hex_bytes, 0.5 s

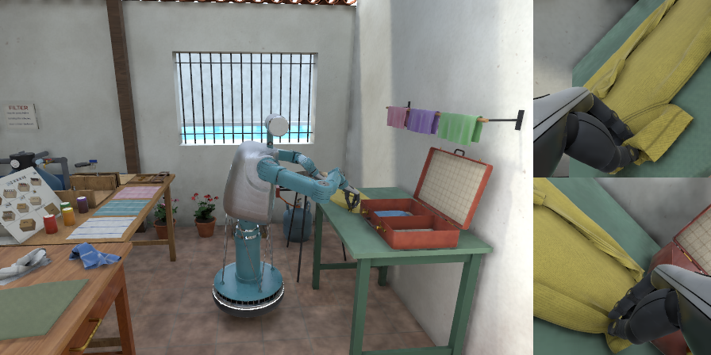R 488 650 1691, 3 100 0, 100 -3 9, 0, tips 13 39 125, 21 51 126, 4 51 125. L 376 666 1975, 2 100 -1, -100 2 -8, 2, tips 15 -34 125, 21 -50 125, 4 -51 125. Base. Camera 682, 0 27 96, 100 0 0

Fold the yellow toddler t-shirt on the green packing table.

800800800800800800FFF8008008008008008008008008008017E5801800800800FFF8336AF7627E48DA7998098787C1800800800
